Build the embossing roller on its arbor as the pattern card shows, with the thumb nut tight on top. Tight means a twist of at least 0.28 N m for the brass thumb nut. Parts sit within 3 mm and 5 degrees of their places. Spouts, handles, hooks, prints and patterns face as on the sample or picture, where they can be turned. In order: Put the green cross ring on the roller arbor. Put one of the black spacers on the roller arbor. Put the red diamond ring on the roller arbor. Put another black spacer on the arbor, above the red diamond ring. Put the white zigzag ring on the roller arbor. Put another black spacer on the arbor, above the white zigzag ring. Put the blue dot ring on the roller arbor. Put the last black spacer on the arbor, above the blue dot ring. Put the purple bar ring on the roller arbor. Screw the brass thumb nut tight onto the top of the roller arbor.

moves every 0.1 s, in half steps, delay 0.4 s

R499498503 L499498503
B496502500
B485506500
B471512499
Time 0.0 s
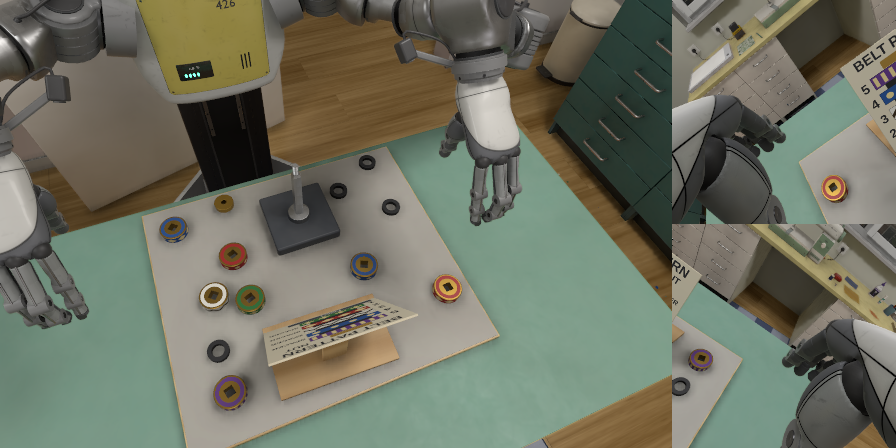C558 R428620307500600500535500406104t509490633i525612635m507613635r489613631e342606344 L552626346500600500465500594104t509510633i525388635m507387635r489387631e588624430

R500492513 B459518499
B451522499
B446524499
B447523498
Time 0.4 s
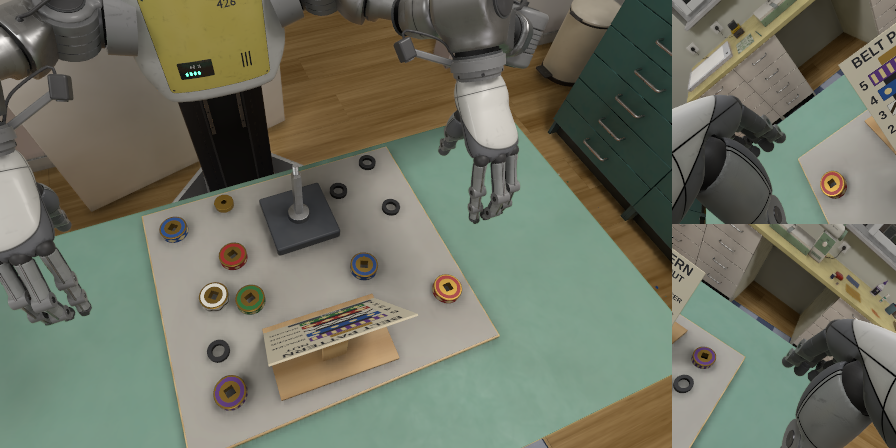C558 R428621310500600501535501406104t509490633i525612635m507613635r489613631e342606346 L552626349500600501465499594104t509510633i525388635m507387635r489387631e588624433

B452521499
B462517499
B474511499
B488505500
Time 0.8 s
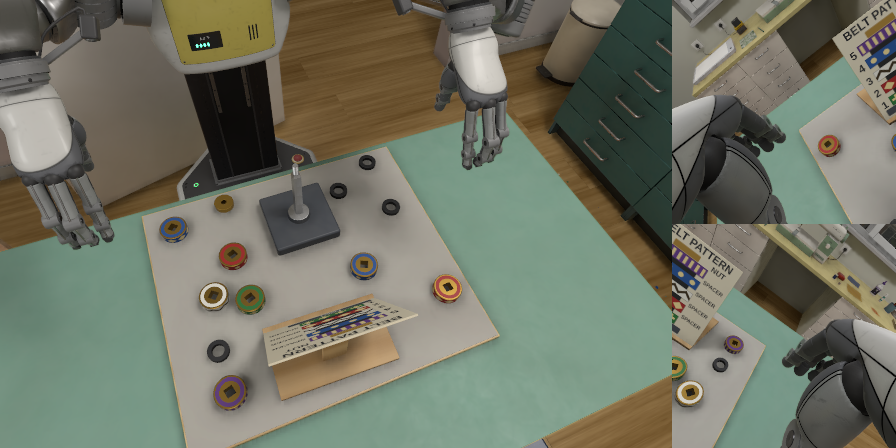C558 R429620338500600500534500406104t509490633i525612635m507613635r489613631e343606374 L554625376500600500466500594104t509510633i525388635m507387635r489387631e589624460

hold
hold
hold
hold
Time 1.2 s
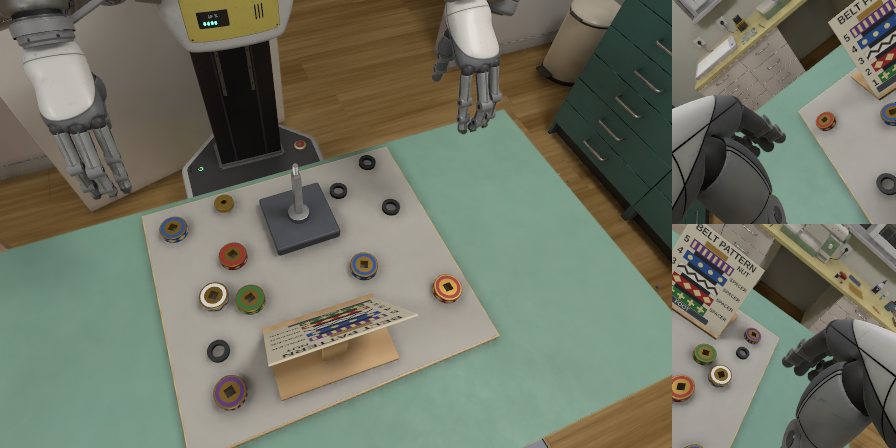C558 R430619351500600500534500406104t509490633i525612635m507613635r489613631e344607387 L555625389500600500466500594104t509510633i525388635m507387635r489387631e590624472

hold
hold
hold
hold
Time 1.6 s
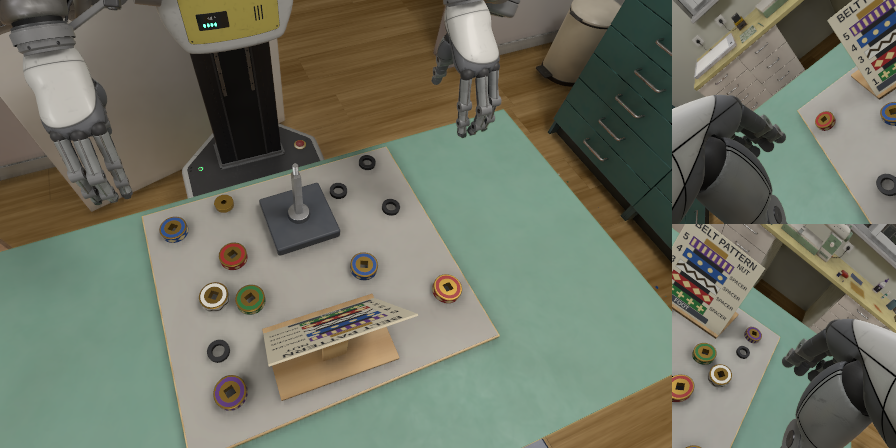C558 R430620350500600500534500406104t509490633i525612635m507613635r489613631e344607387 L554626387500600500466500594104t509510633i525388635m507387635r489387631e590624472

hold
hold
Lm500501500
Li498500500m499513501r500507501
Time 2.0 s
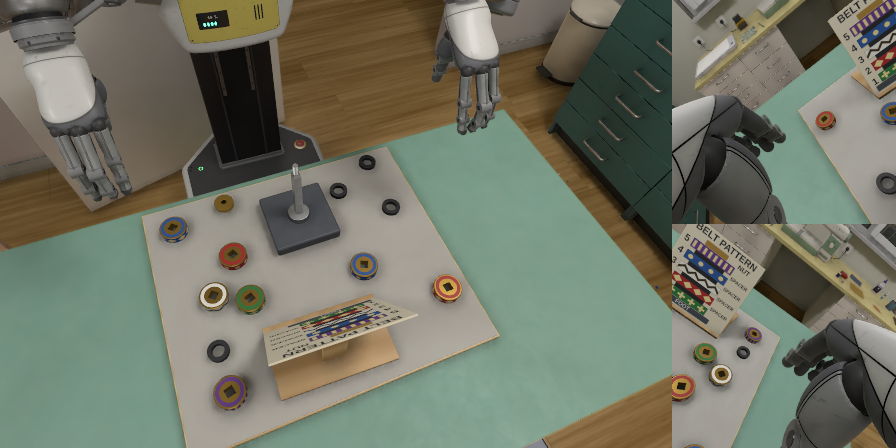C558 R430620350500600500534500406104t509490633i525612635m507613635r489613631e344606387 L554626388500600500466500594104t509510633i525388635m507387635r489387631e590624472

Li495500500m498546486r499535497
Li493500500m499557464r499564471
Li494500500m501544452r500556448
Lm501519465r500528448
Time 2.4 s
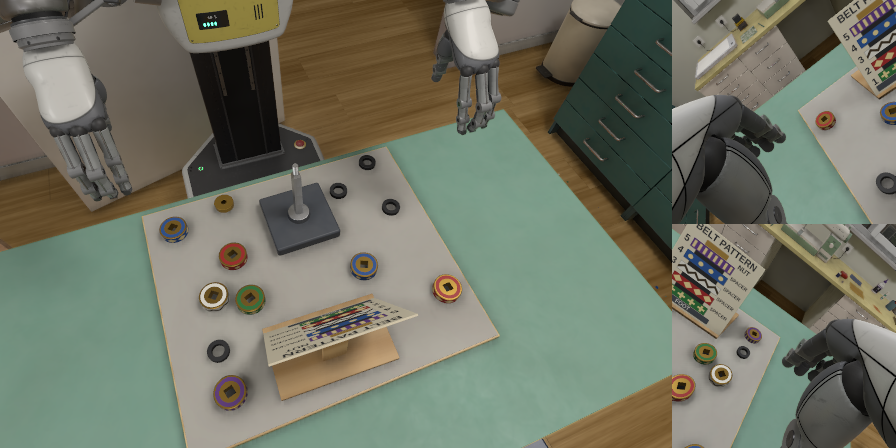C558 R430620350500600500534500406104t509490633i525612635m507613635r489613631e344606387 L554626388500600500466500594104t509510633i525388635m506388635r489387631e590624472

Lr501506474
Lm501502493r501501493
Lm501500495r501500496
hold
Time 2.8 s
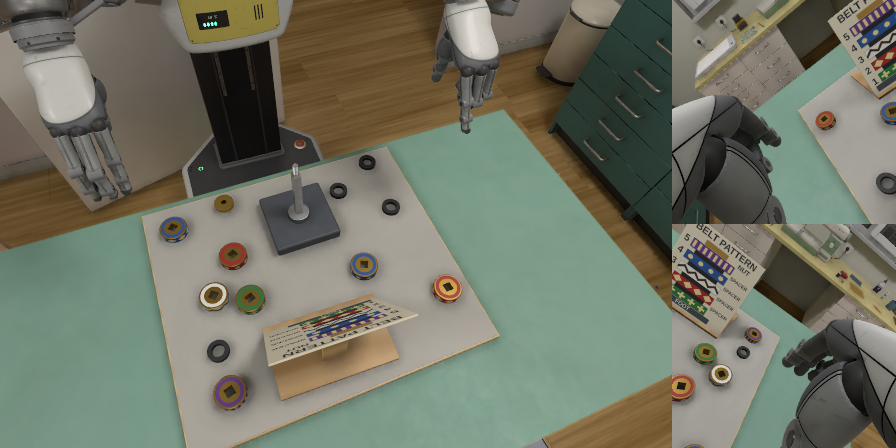C558 R430620350500600500534500406104t509490633i525612635m507613635r489613631e344606387 L554626388500600500466500594074t509510633i517388635m506450593r488455590e590624472

Lt500497501i499505501
L491504493498498501500t501494501i500509501r500500499e498494494
L478510482497496503500t502491501i500511501e496488491
L464520467496492506500t502490500i500510500e487500471
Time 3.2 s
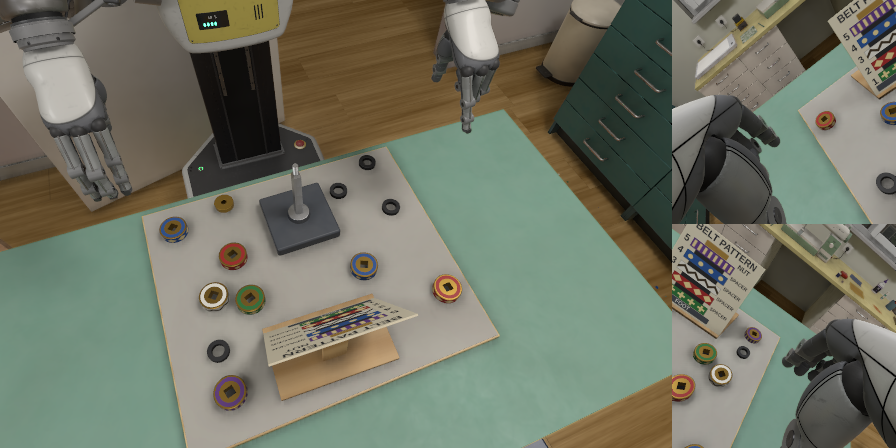C558 R430620350500600500534500406104t509490633i525612635m507613635r489613631e344606387 L554626388500600500466500594073t509510633i517388634m507453581r489457572e590624472

L451528454493488509500t502491500i500505500e479514455
L438536442492486512500t499500500i500503500e469528441
L434538437492484512500t500487500i501517500m500500498r500500498e459534430
L431536436491484510500t500499500i500502500m499500500r499500500e455536431
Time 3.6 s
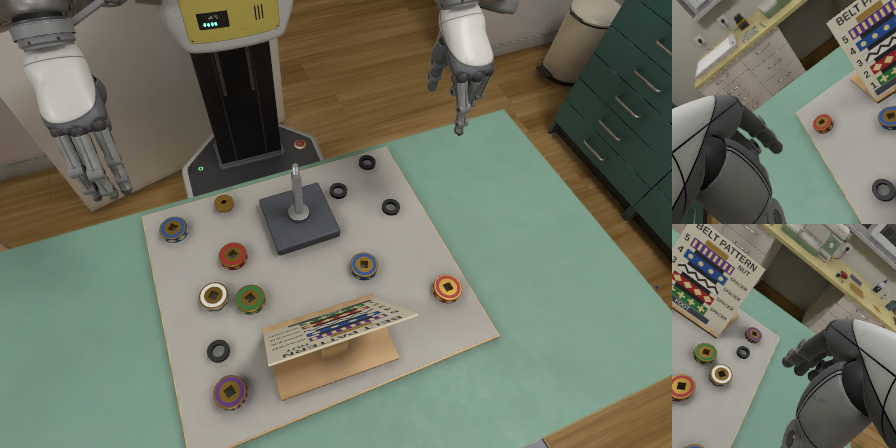C558 R430620350500600500534500406104t509490633i525612635m507613635r489613631e344607387 L551627385499600499464500593060t510502634i516399635m507453580r489457571e590622472

L432540438489484511500t500499499r500500501e453538437
L429540437489484511500t499503499m500500501r500500501e449538438
L431540436489484511500e446538441
L431540436490484512500
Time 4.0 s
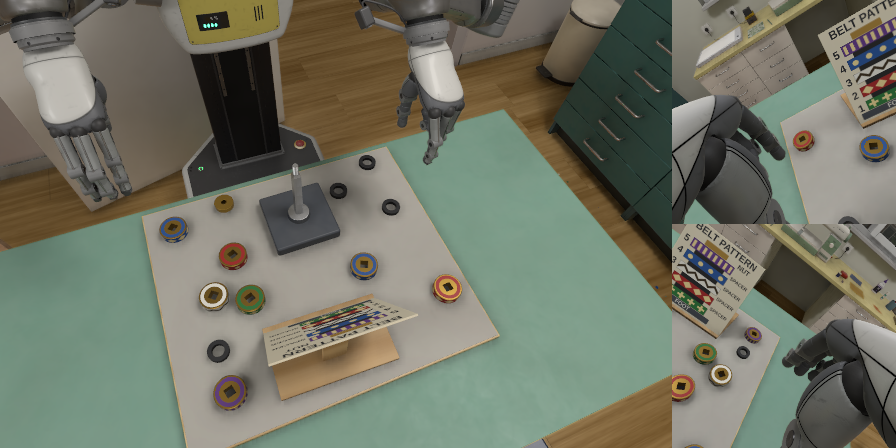C558 R430620350500600500534500406104t509490633i525612635m507613635r489613631e344607387 L538635372491599494454502589043t512492635i517412636m507453579r489457570e584627460

L433540435490484512500
L433540435489484511500
L434540437489484511500
L432540438489484511500
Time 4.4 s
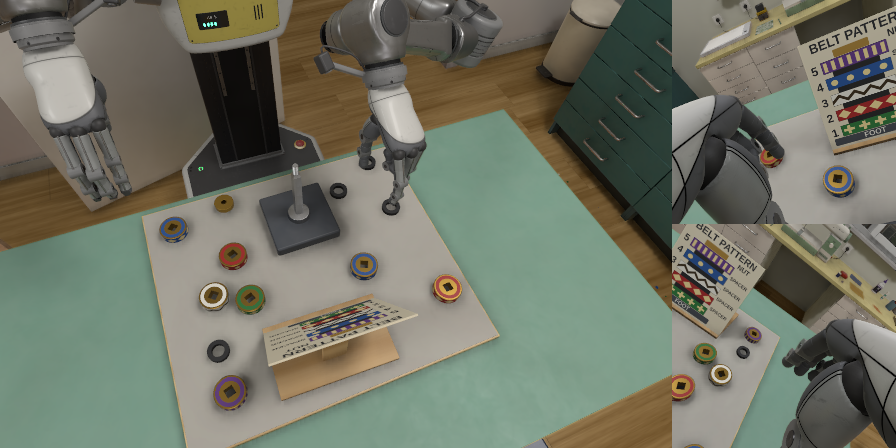C558 R430620350500600500534500406104t509490633i525612635m507613635r489613631e344606387 L523644358485598485444504582049t511494634i516405635m507453580r489457571e573634447

L431538436490484512500
L427538442490484512500e428522461
L423540448489482511500e425520464
L418540458489482511500e420526468
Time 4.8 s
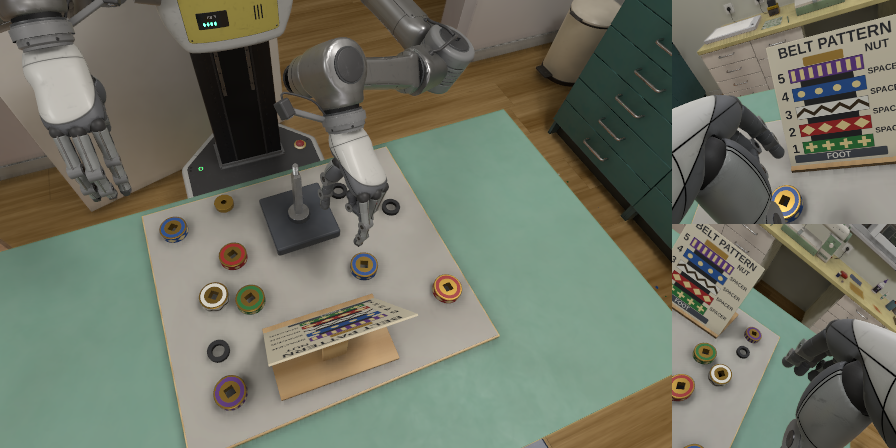C558 R430620350500600500534500406104t509490633i525612635m507613635r489613631e344606387 L509653343479595477434503575049t511494634i516405635m507453580r489457571e560641436

L413538468490484512500e420530474
L418540481490484512500e427532482
L431546492491486510500e438532489
L454544498
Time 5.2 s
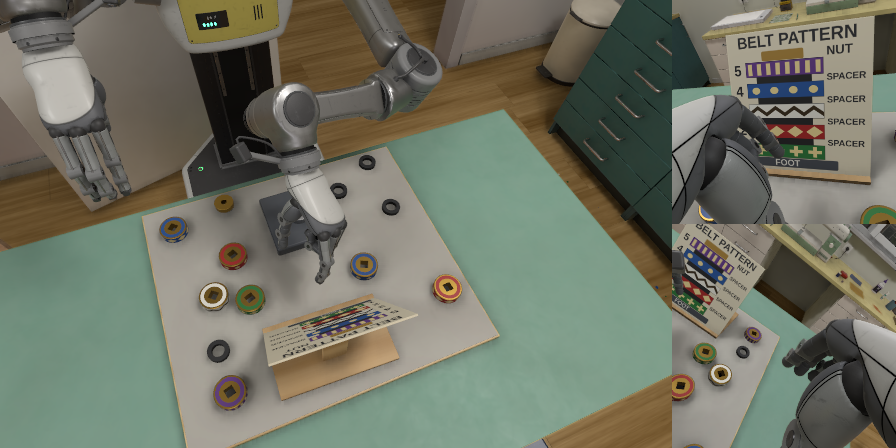C558 R430620350500600500534500406104t509490633i525612635m507613635r489613631e344606387 L492661330475591468425502566049t511494634i516405635m507453580r489457571e544646427

L479536501497496503500
L496522501
hold
L501500504
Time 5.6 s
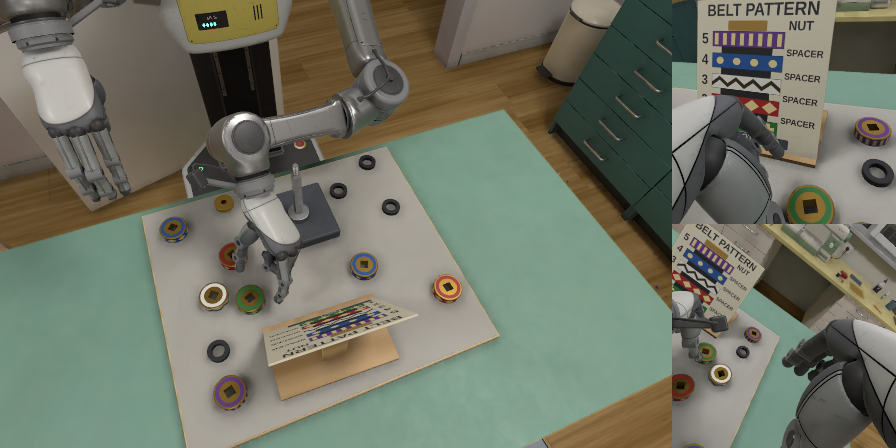C558 R429620350500600500534500406104t509490633i525612635m507613635r489613631e344606387 L475671326472587460418500558049t511494634i516405635m507453580r489457571e529652423

hold
hold
hold
L503496503
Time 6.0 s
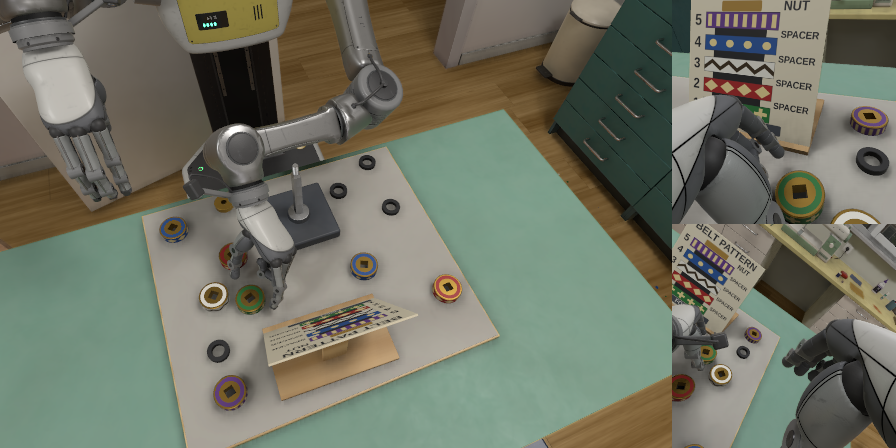C558 R430620350500600500534500406104t509490633i525612635m507613635r489613631e344606387 L474675325471587459418500557049t511494634i516405635m507453580r489457571e526656423

L504494505
hold
hold
hold
L495514493t501496497i500503497
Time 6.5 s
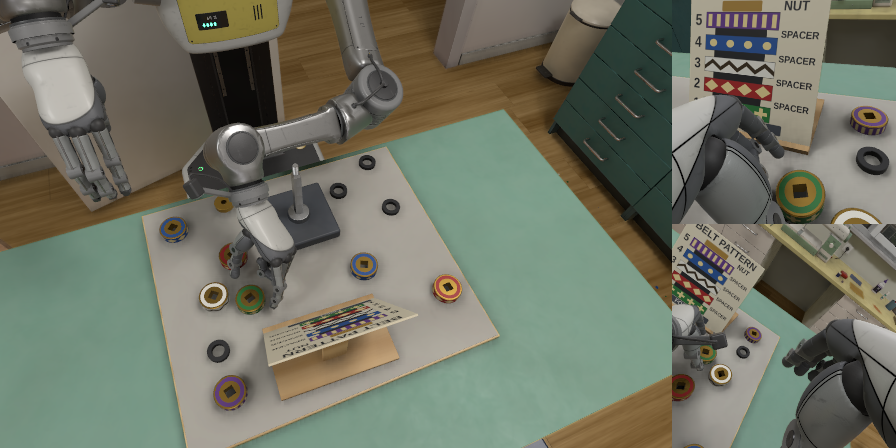C558 R430620350500600500534500406104t509490633i525612635m507613635r489613631e344606387 L474674326471587459418500557049t511494634i516405635m507453580r489457571e526656423

L491528486499502498500t502494495i500505495
L491530486t502494495i500505495
L494522489t501495495i500505495
L496514495t501496495i500505495
L497508499t501496495i500505495
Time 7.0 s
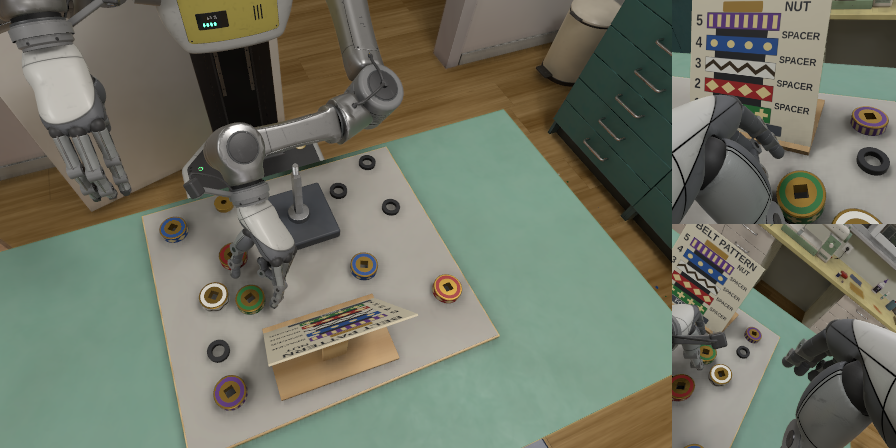C558 R430620350500600500534500406104t509490633i525612635m507613635r489613631e344606387 L474677324471587459418500557044t512491632i516407634m507453580r489457571e525656423

L499504498i500504496
L500502500t501497498i500504498
L501500502t500500502i500504499
Lt499502504i500502500
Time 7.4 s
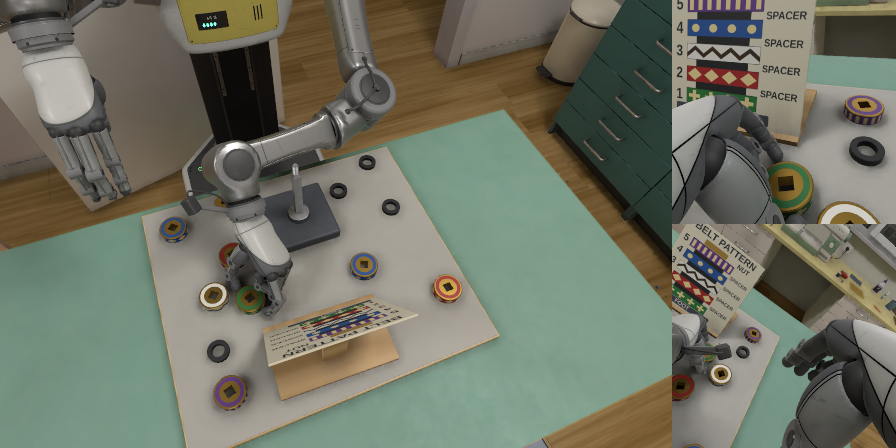C558 R430620350500600500534500406104t509490633i525612635m507613635r489613631e344606387 L472681322472587459418500557035t514485626i517414627m507453580r489457571e523657423

Lt499498502i500503499
Lt500495500i501506498m500500497r500500497
Lt500492499i501508498
L501500502t500493499m500500496r500500497
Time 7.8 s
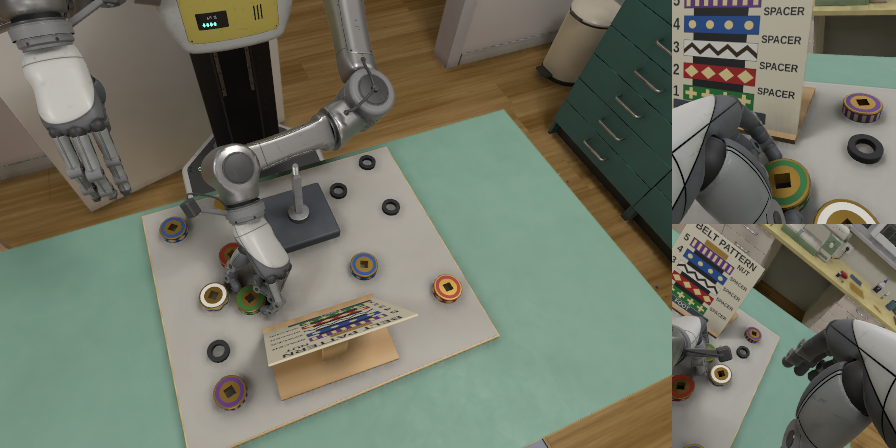C558 R430620350500600500534500406104t509490633i525612635m507613635r489613631e344606387 L472682322472587459418501558031t514483623i516419624m507453580r489457571e522658423

L501486502t500492498i501508498m500500497r500500497
L501466504t500492498m500500497r500500497e504478492
L504438509t500491498m500500497r500500497
L512420521498504501500t500492499m500500497r500499497
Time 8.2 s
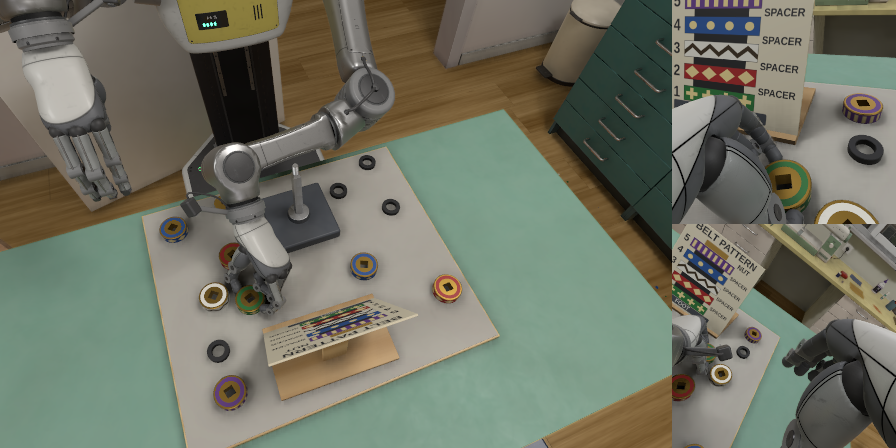C558 R430620350500600500534500406104t509490633i525612635m507613635r489613631e344607387 L472682322471587459418500558029t514482624i517420623m507453577r489457569e522658423

L520412535500508500500t500492499m500500497r500499497
L526412548500512500500e549472505
L530412553500514500500t500492499i501508499m500500497r500499498e557468509
L533412554500516500500t500492499r500499498
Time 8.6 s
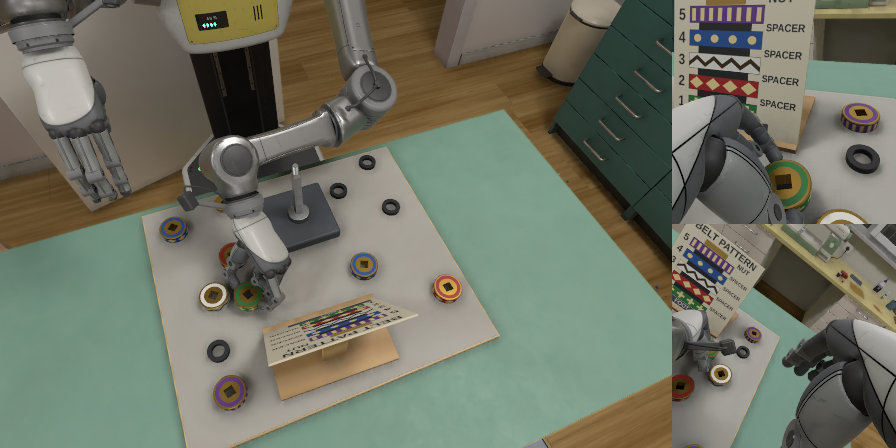C558 R430620350500600500534500406104t509490633i525612635m507613635r489613631e344606387 L472673323471587459418500558029t514482624i517420623m507453573r489457565e525653422

L534414556502516499500t500492498m500499498r500499498
L533418560502514499500t500491498m500499498r500499499
L539428569503516501500t500491499r500499499
L543440576501516502500t500492499e562484528
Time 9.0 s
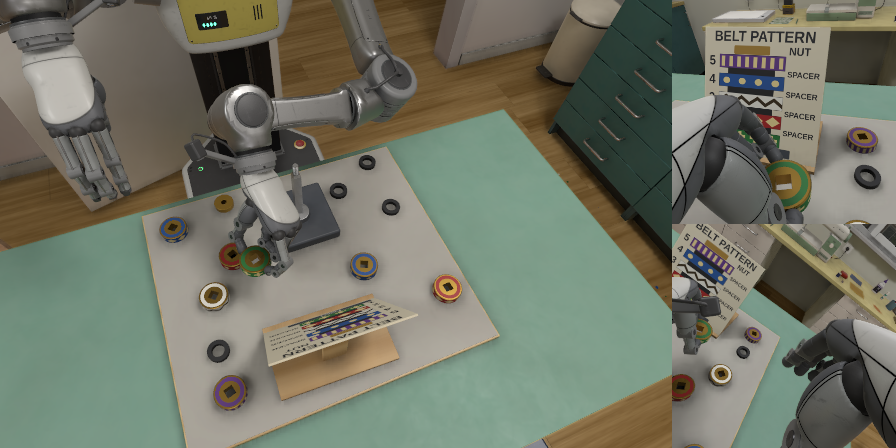C558 R430620350500600500534500406104t509490633i525612635m507613635r489613631e344606387 L478655332468586461424501565029t514482624i517420624m507453570r489455562e536647424

L549456584500516500500t500492499
L550472588502516499500t500492499
L549490584502516499500t500492499e579494556
L544500577502514499500t500492499e580488560
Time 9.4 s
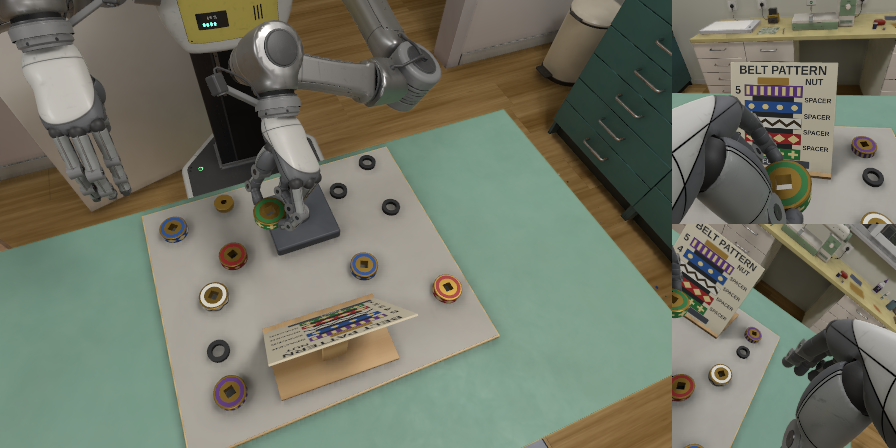C558 R429620350500600500534500406104t509490633i525612635m507613635r489613631e344606387 L485640345464586465431501573029t514482624i517420624m507452568r489454560e548643428

L535502559503510501500t500492499e556494547
L524502540503506501500t500492498
L510500522t500491498
Lt500492498
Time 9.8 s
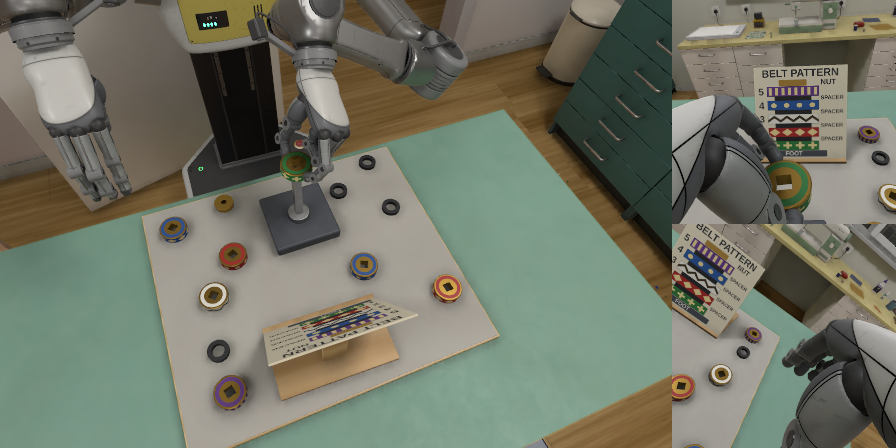C558 R430620350500600500534500406104t509490633i525612635m507613635r489613631e344606387 L493635361461586468439501579029t514482624i517420624m507452567r489454560e559643436

Lt500492499
Lt500492499
L500496500t500492499
L489498493t500492499
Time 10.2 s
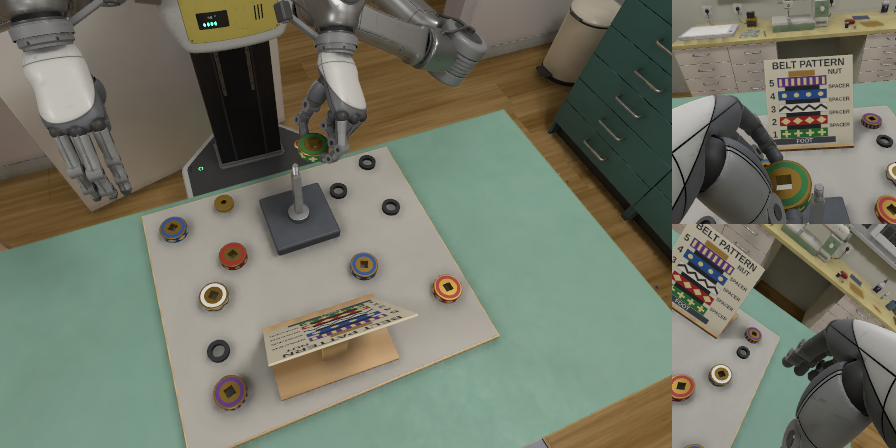C558 R430620350500600500534500406104t509490633i525612635m507613635r489613631e344606387 L499636370459586471443501582029t514482624i517420624m507452567r489454560e568643444

L475500484497502499500t500492499
L466500478t500492499
L466504477497500499500t500492499
L478510487497500499500t500491498
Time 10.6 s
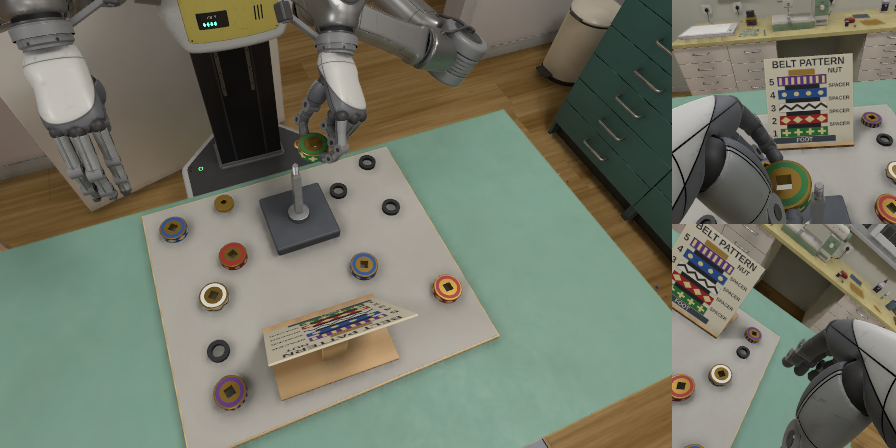C558 R430620350500600500534500406104t509490633i525612635m507613635r489613631e344606387 L498636370459587471443500582029t514482624i517420624m507452567r489454560e568643443

L492516496t500491498
L501520504t500492498
L501522504t500492499
L501524504t500492499
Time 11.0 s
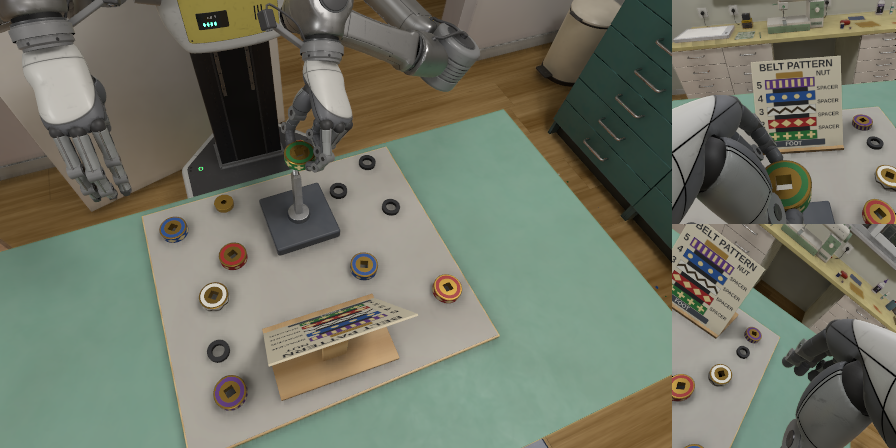C558 R430620350500600500534500406104t509490633i525612635m507613635r489613631e344606387 L492637365460587470443502582029t514482624i517420624m507452567r489454560e563643439

L501526502t500492499
L501530504t500492499
L501534504t500492499
L501548504t500492499e504530518
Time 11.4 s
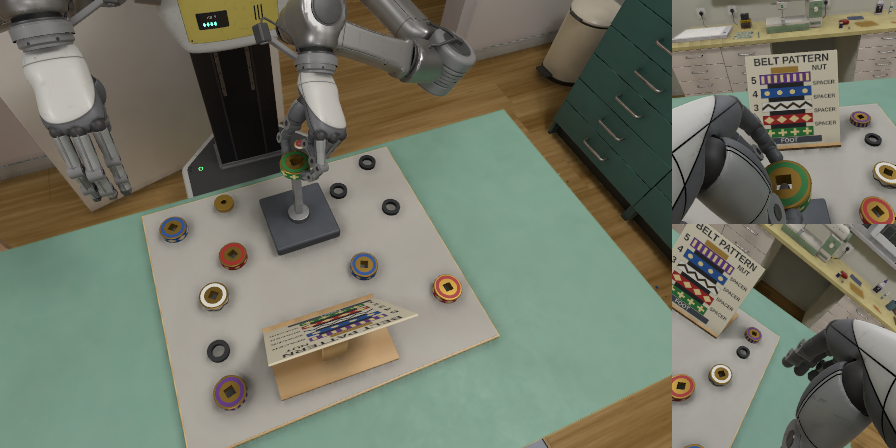C558 R430620350500600500534500406104t509490633i525612635m507613635r489613631e344606387 L491642364460587470443503582029t514482624i517420624m507452567r489454560e562647440

L501558502t500492499e506536521
L501564504t500492498e502540523
L501564504t500491498e500542523
L501562502t500491499e500538522
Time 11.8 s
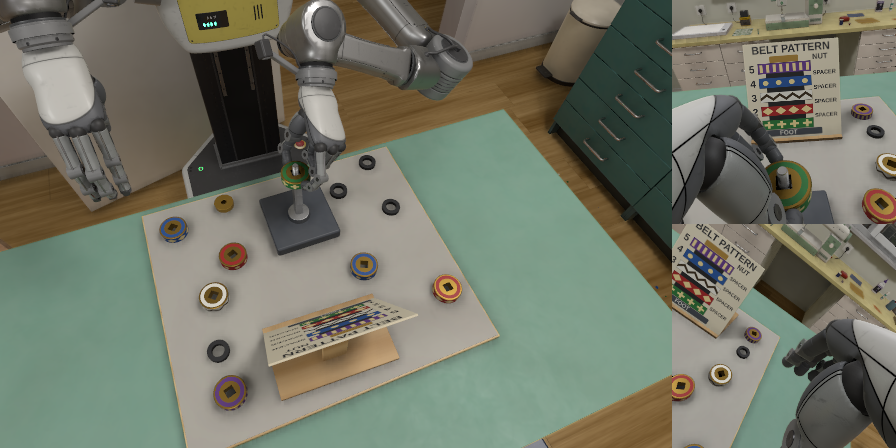C558 R430620350500600500534500406104t509490633i525612635m507613635r489613631e344606387 L491650364460587470444503582029t514482624i517420624m507452567r489454560e562652442

L501556502t500492499e499534520
L501542504t500492499e500526517
L501526504t500492498i501507498
L501512504t500492498
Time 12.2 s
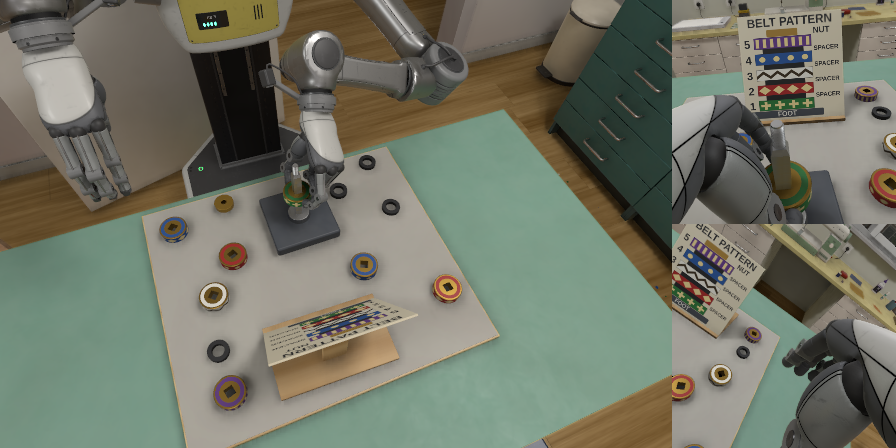C558 R430620350500600500534500406104t509490633i525612635m507613635r489613631e344606387 L491664364460587470444502583029t514482623i517420624m507452567r489454560e563661447

Lt500492499
Lt500492499
L501496502t500492499
Lt500492499
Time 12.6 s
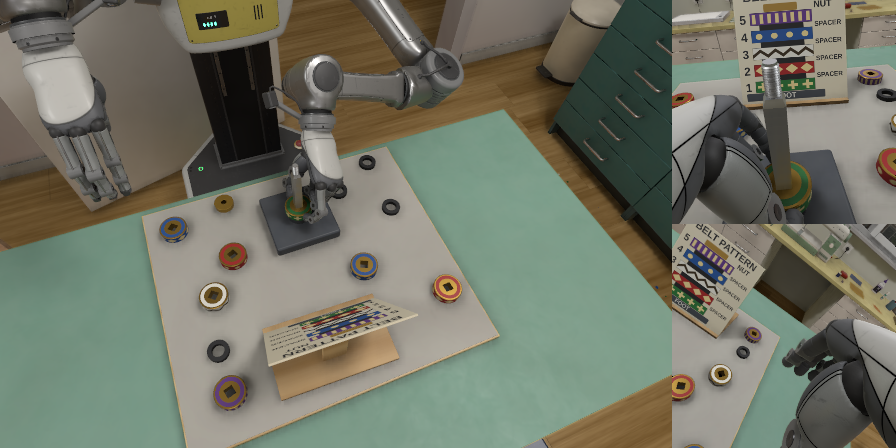C558 R430620350500600500534500406104t509490633i525612635m507613635r489613631e344606387 L491672364460587470444503583029t514482624i517420624m507452567r489454560e563665450

Lt500492499
Rm500499500 Lt500492499
Ri497500500m499484499r500491501 Lt500492499
Ri494500500m498457486r499460495 Lt500492498
Ri493500499m500442461r500435467 Lt500492498
Ri495500499m501456450r500446446 Lt500492499
Rm502481463r502475453 Lt500492499
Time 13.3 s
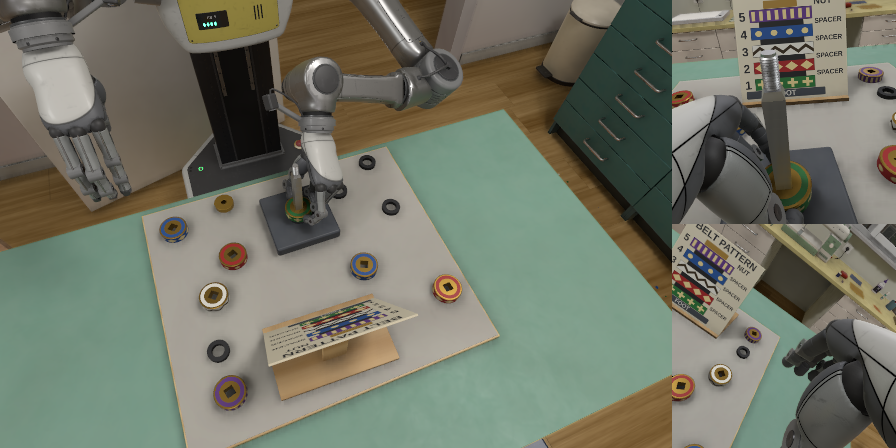C558 R430620350500600500534500406104t509490633i524612635m506608635r489611632e344606387 L491673364460587470444502582029t514482624i517420624m507452567r489454560e563665450

Rr501496476 Lt500492499
Rm500499495r501499493 Lt500492499
Rr500501495 Lt500492499
Rm500500499 Lt500492499
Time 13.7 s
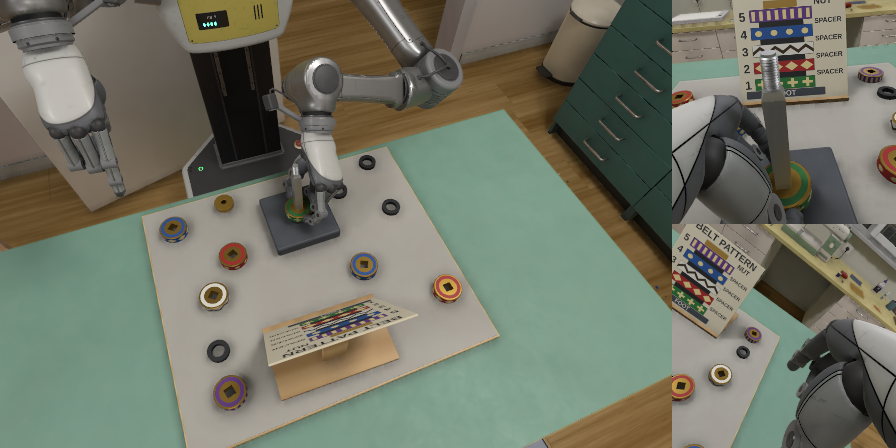C558 R430620350500600500534500406074t509490633i517612634m506548585r489543581e344606387 L491673364460587470444502582029t514482623i517420624m507452567r489454560e563665450

R503500501t500504501i499493502 Lt500494499i501506499
R506508493499504498500t501507501i499489502 L501498502t500498500i500502500
R512518481500508494500t502510500i500487501 L501498502500502500500t500500501i500499500
R519534465500512487500t501510500i500489500 Lt500501501
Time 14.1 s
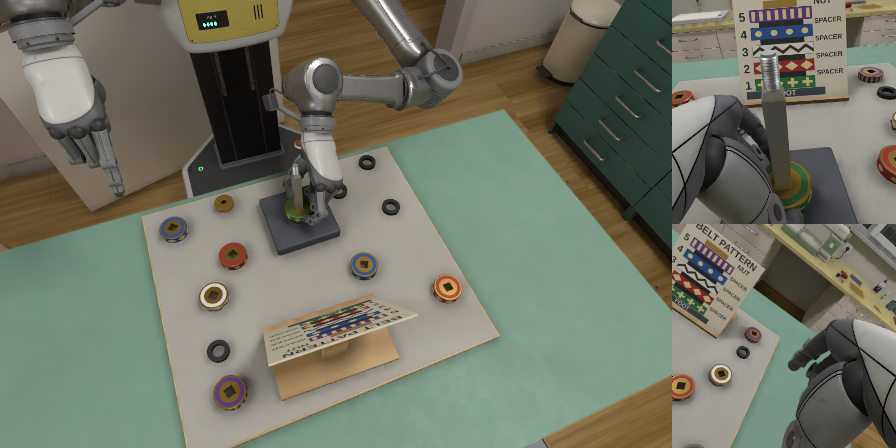C558 R430620350500600500534500406073t509490633i517612634m506547580r489543573e344606387 L491673364460587470444502582029t514482624i517420624m507452567r489454560e563665450

R525548452501516485500t501510500i500490496 Lt500501501
R530558444499522481500t502510497 Lt500501502i500499500
R536564437500524478500t502509494i500496496 L501494504t499503503i500497500
R536566435500524478500t500506499i500495498 L507480506t499506506i500491506m500501504r500501503
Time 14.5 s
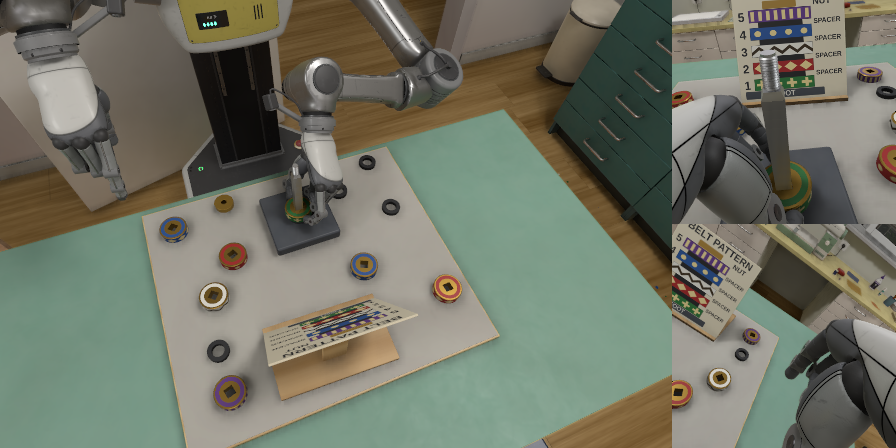C558 R431623347503600500530499405057t510499634i516599636m506547580r489544571e344608387 L491673364460587470444503583031t514483624i516419624m507452567r489454560e563665450

R536566435499524479500t501515501i502483495m500500497r500500497 L519466510t498510507i500493508m500501506r500501506
R536566435498524477500t500500498i500500498m501500500r500499500 L548458514500502500500t498509505i500491509m500500507r500501507
R537566435498524477500t500505497i500498500m501500500r500499500 L578460514t499506502i500494505m500500507r500501506e555468539
R537564435499524479500t501511495i501492499m500500498r500500498 L596474498501502502500t500501501m500500506r500501505e556468547
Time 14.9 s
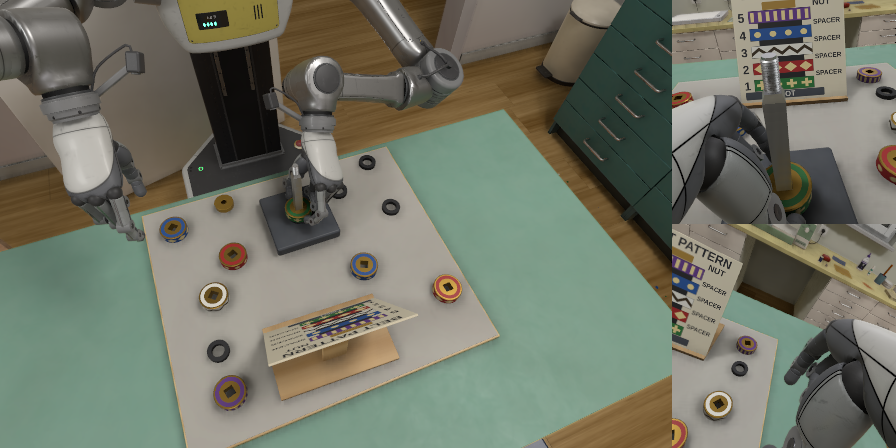C558 R440638332519598500513498401039t513512630i516588631m506547580r489544571e349619383 L492671364460587470444502583037t513487628i516414626m507452568r489454561e563664450

R537566435499524479500t500496498i500505500m499500501r500500501 L602488475501504502500t500498500
R536566435499524479500t499491499 L600498454t500498500m500500502r500501502
R534568438499524479500m500500502r500500502e548558493 L597504445500502500500
R529566446497522482500 L593508441m500500501
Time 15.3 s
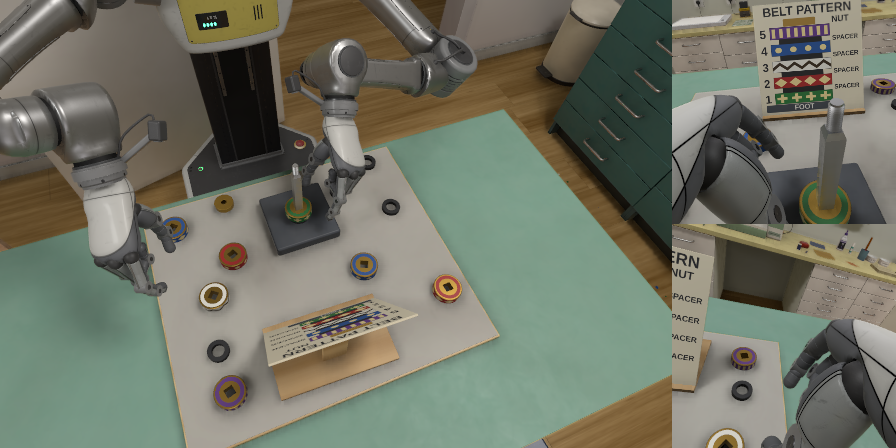C558 R447650320532595497498497400030t514519629i517582629m507547579r489543571e353626381 L503664366459587471445502583050t511495634i516405635m507453577r489456568e570660454

R523566459499516485500 L593506440500502500500
R512552476498510490500 L593506440
R505538492 L593506440500502500500
R502516499 L593508440
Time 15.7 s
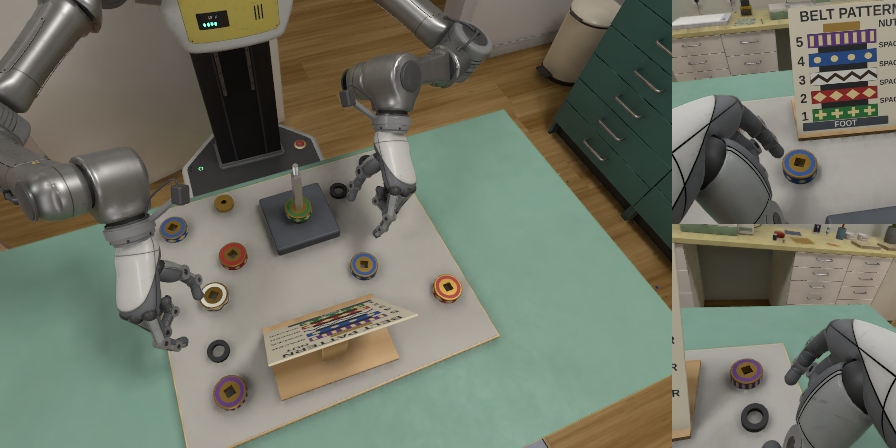C558 R455666304545589490479500402039t513513628i517588629m507547580r489543571e364640379 L526665354458587473447501585048t511493634i516404635m507453580r489457571e578654461

L591508440e489476472
R499498503 L586514444499500498500
L574522451
L546532470499500498500
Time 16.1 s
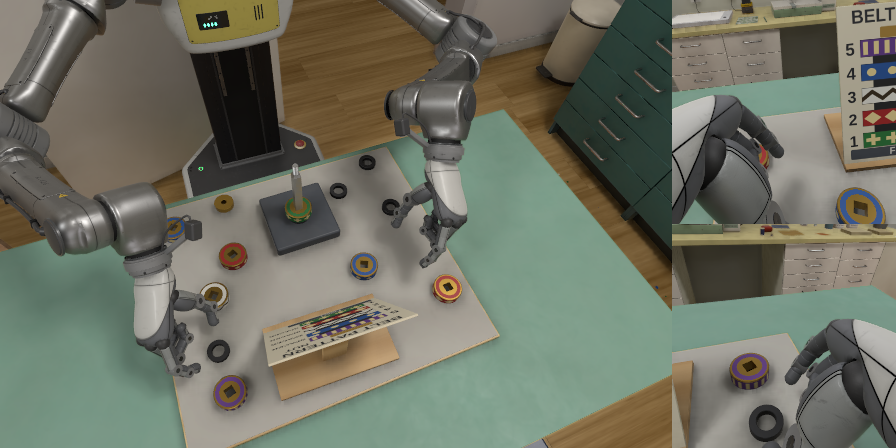C558 R458675301548587488475500403039t513513628i517589629m507547580r489543571e367644380 L546667341457587475449500586049t511493634i516404635m507453580r489457571e578650459

L518534487
L504524499
hold
hold
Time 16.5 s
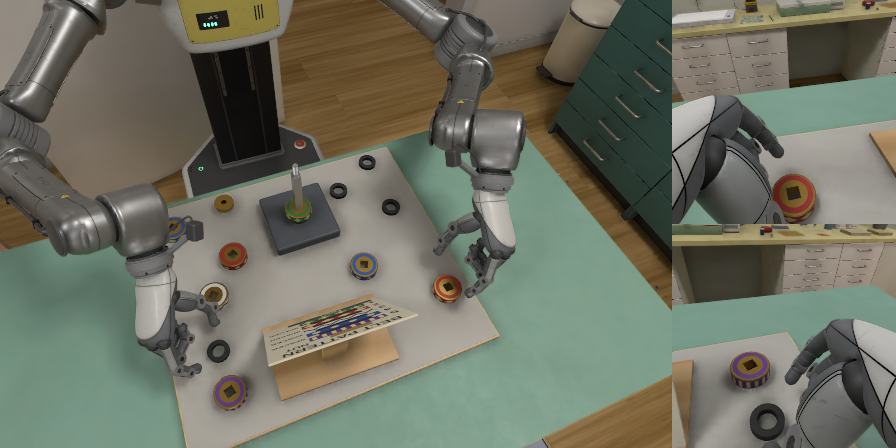C558 R458675301548587488475500403039t513513628i517589629m507547580r489543571e367644380 L561670331456587475450499586049t511493634i516404635m507453580r489457571e576646455

L498498501
hold
hold
R499496503 L496498501
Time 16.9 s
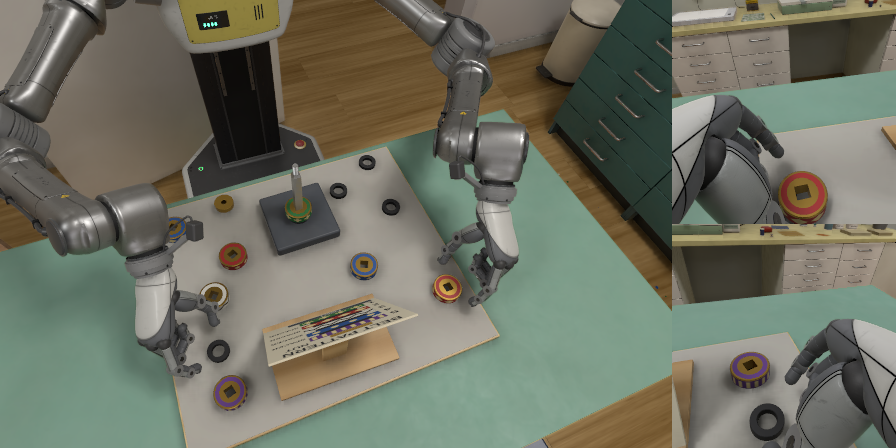C558 R458675301548587488475500403039t513513628i517589629m507547580r489543571e366644380 L562674331457587475450500586049t511493634i516404635m507453580r489457571e575648454

hold
R499496503
hold
hold
R508514499t501505496i499496497
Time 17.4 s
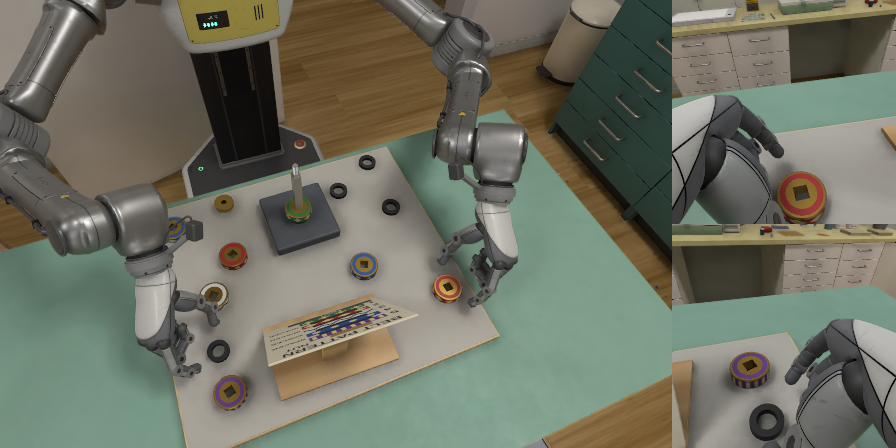C558 R458675301548587488475500403039t513513628i517589629m507547580r489543571e366644380 L562674330457587475450500586049t511493634i516404635m507453580r489457571e575648454

R516530498497502499500t502506495i500495495
R516534498i500495495
R515526499500500500500i500496498
R508516499t500501499i500495499
R506508500
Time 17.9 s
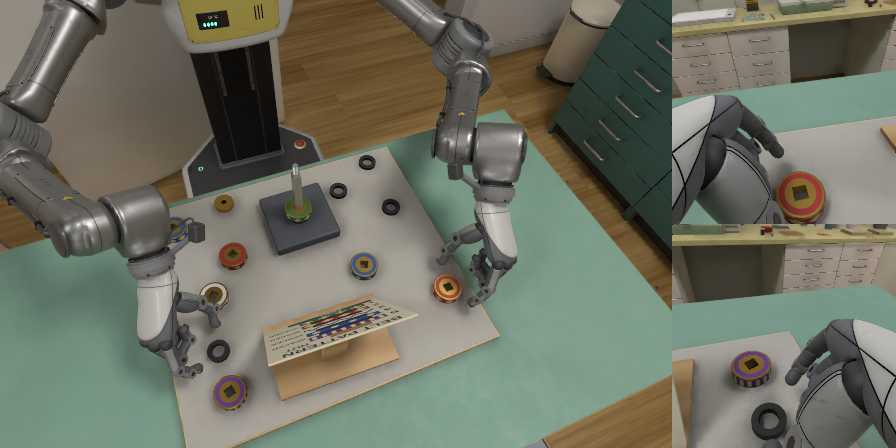C558 R459678300548587487474500403033t514517624i516585626m507547580r489543571e368646380 L562674330457587475449500586049t511493634i516404635m507453580r489457571e575648454

Rt501502500i501495500
Rt501505500i501495500
Ri501495500 L498498501
Ri501495500
